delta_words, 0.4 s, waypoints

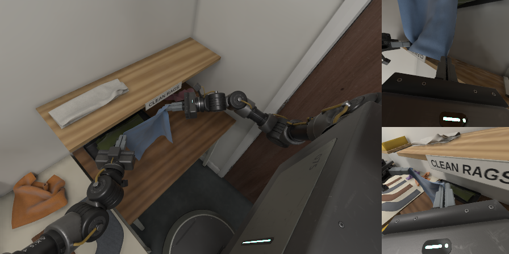R -20 595 501, -97 23 -4, -4 0 100, 2. L -171 595 334, -2 25 97, -100 1 -3, 2. Camera 868, 11 82 56, 99 -13 0

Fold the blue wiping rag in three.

R left 1 down 1 near 1 tipaway 0 close 2 L right 1 tipaway 0 close 2
